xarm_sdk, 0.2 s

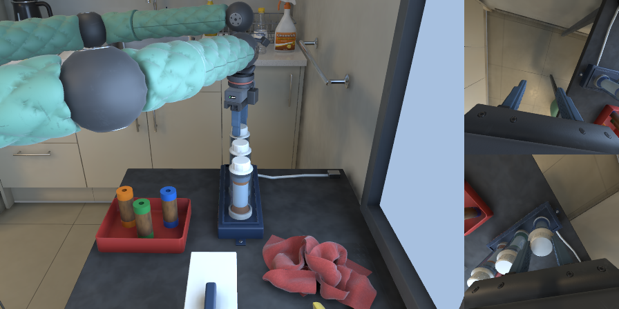R 855 283 966, 0 0 -100, 45 89 0, 41. L 880 543 1001, 0 0 -100, -9 -100 0, 60. Camera 743 -679 1416, 8 87 -48, 100 -9 0
right.set_servo_cartesian([855.1, 283.5, 965.9, 180.0, -0.2, 153.4])
right.set_gripper_position(315)
left.set_servo_cartesian([879.7, 543.0, 1000.8, 179.9, 0.0, -5.3])
left.set_gripper_position(460)

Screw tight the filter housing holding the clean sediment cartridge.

right.set_servo_cartesian([855.2, 282.9, 966.0, 180.1, -0.2, 125.9])
right.set_gripper_position(239)
left.set_servo_cartesian([879.7, 543.0, 1000.8, 179.9, -0.1, -5.4])
